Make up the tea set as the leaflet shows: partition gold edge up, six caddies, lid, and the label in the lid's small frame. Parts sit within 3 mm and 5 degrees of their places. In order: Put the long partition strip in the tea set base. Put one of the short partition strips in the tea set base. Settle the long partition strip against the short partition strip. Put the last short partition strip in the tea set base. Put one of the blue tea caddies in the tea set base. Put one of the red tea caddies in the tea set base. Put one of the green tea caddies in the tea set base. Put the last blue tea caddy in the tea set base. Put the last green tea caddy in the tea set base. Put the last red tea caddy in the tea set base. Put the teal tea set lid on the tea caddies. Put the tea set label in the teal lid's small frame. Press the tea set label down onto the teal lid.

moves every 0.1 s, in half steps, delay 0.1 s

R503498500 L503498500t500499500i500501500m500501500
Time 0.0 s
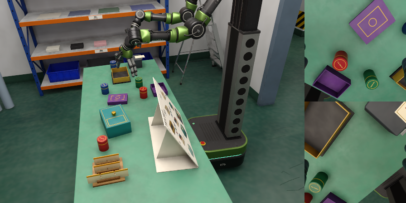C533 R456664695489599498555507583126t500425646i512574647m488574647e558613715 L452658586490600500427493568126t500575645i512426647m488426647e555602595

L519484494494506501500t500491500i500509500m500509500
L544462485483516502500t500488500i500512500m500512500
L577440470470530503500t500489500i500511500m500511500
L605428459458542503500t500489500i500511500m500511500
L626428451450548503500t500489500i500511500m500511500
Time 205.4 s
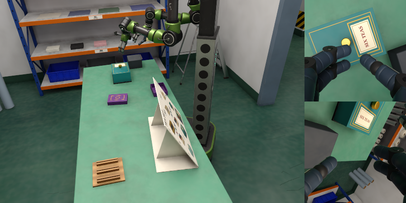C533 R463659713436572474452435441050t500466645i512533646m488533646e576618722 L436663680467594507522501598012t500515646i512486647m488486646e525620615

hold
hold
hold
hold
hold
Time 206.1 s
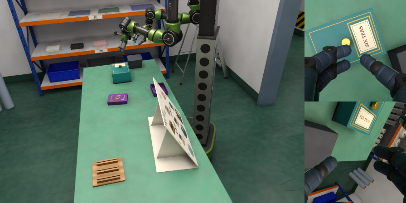C533 R463659713436572474452435441050t500466645i512533646m488533646e576618722 L436663680467594507522501598012t500515646i512486647m488486646e525620615

done
